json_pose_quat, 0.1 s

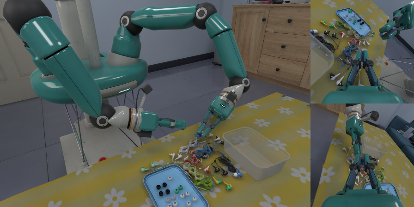R 543 123 113, 29 91 -30, 90 -14 42, 9. L 558 204 59, 16 -87 -47, -81 -39 44, 3. Camera 955 -176 453, -78 41 -46, 49 87 -5
{"right": {"position": [0.543, 0.123, 0.113], "rotation": [0.232, -0.525, -0.612, -0.544], "gripper": 0.009}, "left": {"position": [0.558, 0.204, 0.059], "rotation": [0.418, 0.780, -0.359, 0.297], "gripper": 0.003}}

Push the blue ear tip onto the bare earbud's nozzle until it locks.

{"right": {"position": [0.525, 0.149, 0.116], "rotation": [0.215, -0.481, -0.614, -0.588], "gripper": 0.008}, "left": {"position": [0.559, 0.204, 0.068], "rotation": [0.473, 0.780, -0.314, 0.263], "gripper": 0.000}}
